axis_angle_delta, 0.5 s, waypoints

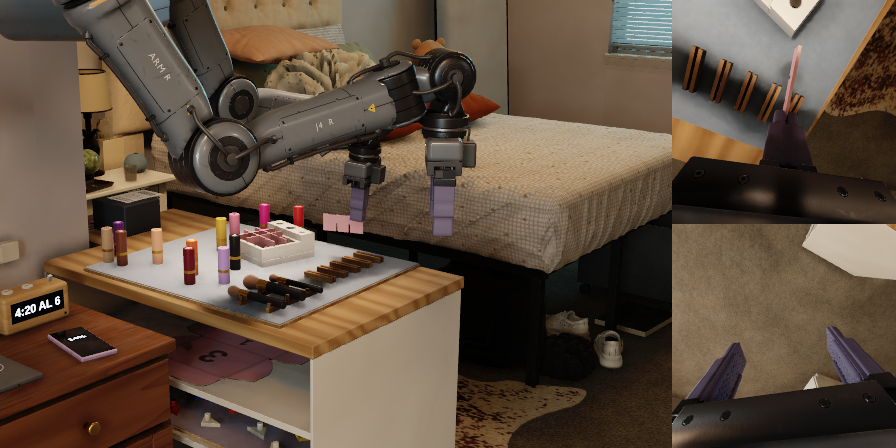R 500 7 1078, 0 0 -100, 0 100 0, 94. L 359 639 912, -9 4 -100, 33 94 1, 2. Base. Camera 423 -1424 1460, -5 96 -27, 100 5 0

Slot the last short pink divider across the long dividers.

right position: 0.0 0.0 0.0
left position: -9.0 1.1 0.7; rotation: 0.00 -0.08 1.00 35.5; gripper: 0.0
base: 0.0 0.0 0.0
